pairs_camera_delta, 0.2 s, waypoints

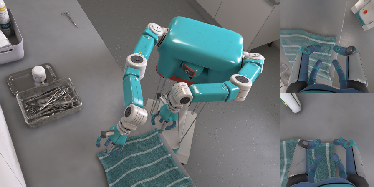R -143 226 1116, -59 68 44, 9 -49 87, 46, tips 0 -29 123, 29 0 123, 0 30 123, -30 0 123. L 91 142 1213, -34 66 66, 17 -65 74, 46, tips 0 30 123, 30 0 123, 0 -30 123, -30 0 123. Camera 2030, 13 -59 -80

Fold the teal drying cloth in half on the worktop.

R: position x=-5 y=+7 z=+6 grip=+1 thumb thumb_x=+0 thumb_y=+0 thumb_z=+0 index index_x=+0 index_y=+0 index_z=+0 middle middle_x=+0 middle_y=+0 middle_z=+0 ring ring_x=+0 ring_y=+0 ring_z=+0 | L: position x=-5 y=+7 z=+7 grip=+1 thumb thumb_x=+0 thumb_y=+0 thumb_z=+0 index index_x=+0 index_y=+0 index_z=+0 middle middle_x=+0 middle_y=+0 middle_z=+0 ring ring_x=+0 ring_y=+0 ring_z=+0
